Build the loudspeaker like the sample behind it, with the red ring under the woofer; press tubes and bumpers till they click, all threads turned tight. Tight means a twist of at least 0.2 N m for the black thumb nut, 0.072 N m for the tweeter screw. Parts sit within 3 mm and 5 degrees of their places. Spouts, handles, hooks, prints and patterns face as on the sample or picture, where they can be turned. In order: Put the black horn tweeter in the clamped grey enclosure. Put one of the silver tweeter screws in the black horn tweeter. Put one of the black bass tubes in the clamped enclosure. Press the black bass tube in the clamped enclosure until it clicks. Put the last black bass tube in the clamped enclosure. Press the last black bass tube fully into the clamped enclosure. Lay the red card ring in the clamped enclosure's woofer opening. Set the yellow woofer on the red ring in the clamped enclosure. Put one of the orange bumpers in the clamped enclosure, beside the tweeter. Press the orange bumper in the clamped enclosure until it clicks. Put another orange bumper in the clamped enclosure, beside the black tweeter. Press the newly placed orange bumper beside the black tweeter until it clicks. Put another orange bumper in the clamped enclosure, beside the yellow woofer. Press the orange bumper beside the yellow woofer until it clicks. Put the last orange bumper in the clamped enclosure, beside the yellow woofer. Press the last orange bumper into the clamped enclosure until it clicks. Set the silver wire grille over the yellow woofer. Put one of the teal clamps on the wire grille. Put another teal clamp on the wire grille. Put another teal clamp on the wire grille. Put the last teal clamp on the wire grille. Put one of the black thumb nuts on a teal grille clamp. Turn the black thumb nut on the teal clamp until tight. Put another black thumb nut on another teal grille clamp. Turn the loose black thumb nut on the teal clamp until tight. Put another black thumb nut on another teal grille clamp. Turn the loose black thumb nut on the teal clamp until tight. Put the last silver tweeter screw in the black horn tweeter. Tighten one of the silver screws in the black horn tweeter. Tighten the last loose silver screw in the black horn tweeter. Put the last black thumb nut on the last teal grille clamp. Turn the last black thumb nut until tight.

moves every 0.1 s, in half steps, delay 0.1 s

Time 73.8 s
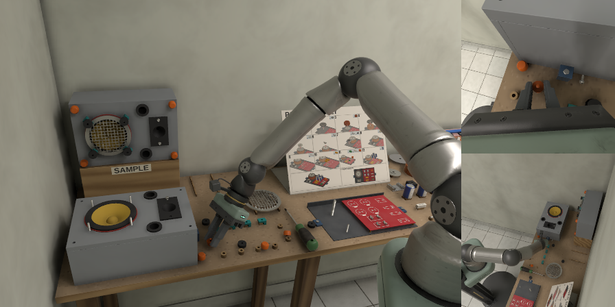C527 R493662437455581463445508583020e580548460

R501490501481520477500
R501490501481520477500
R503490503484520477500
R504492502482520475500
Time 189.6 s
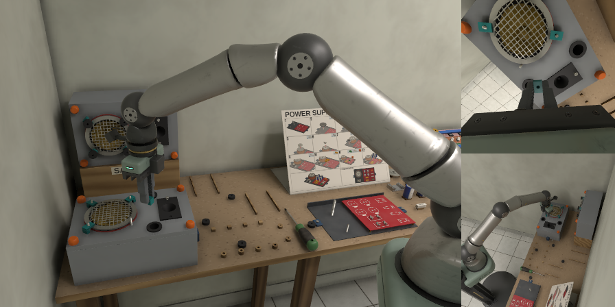C527 R450623425501600500537500593015e531535402

R474526481499520501500
R486524494500512500500
R494520497
R499512499
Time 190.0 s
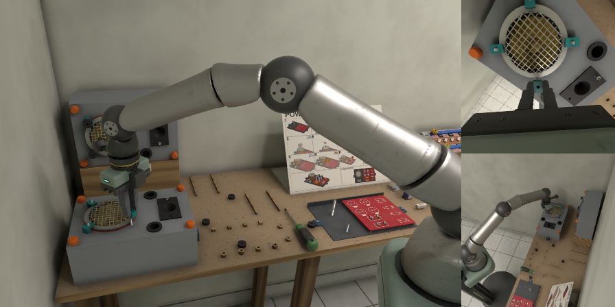C527 R445629421500600500549500587015e527540400

hold
hold
hold
R501502499
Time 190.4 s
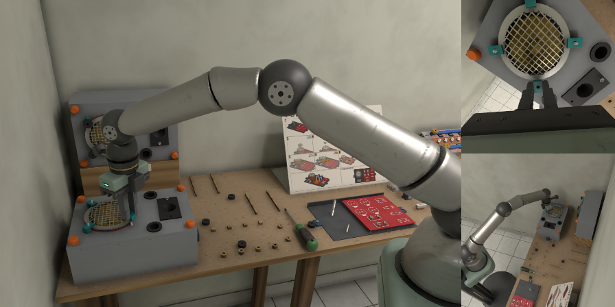C527 R445629421500600500548500588015e527540400

R501506499
R501512499
R501516501
R500518500
